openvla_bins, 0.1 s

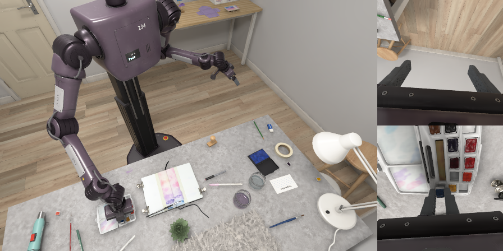R -315 443 909, -8 77 63, 91 -19 36, 16. L 279 -301 1237, 54 32 78, -44 -68 58, 110. Base. Camera 1776, -1 -61 -79

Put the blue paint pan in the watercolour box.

128 129 129 128 129 129 25 128 128 128 128 128 128 255 128 128 128
